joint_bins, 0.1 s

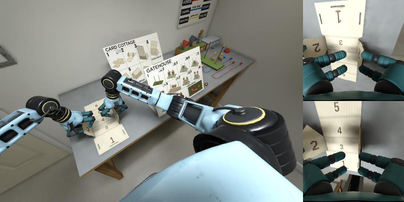R joints 42 17 -41 86 50 -99 134, 505 -72 81, 0 23 -97, -3 -97 -23, 24, tips 19 -23 109, 19 17 105, -19 17 106, -19 -23 109. L joints 76 30 -90 84 -92 71 141, 508 68 82, -1 -24 -97, 1 97 -24, 27, tips 19 22 107, 19 -21 108, -19 -21 108, -19 20 108. Torso joints 736. Base. Camera 112 -43 611, 51 -36 -78, -58 -81 0

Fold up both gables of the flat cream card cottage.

126 131 129 130 129 128 126 58 128 128 128 128 129 129 128 129 129 128 128 128 127 132 128 129 129 128 125 69 128 128 128 128 128 128 128 128 128 128 129 128 128 128 128 128
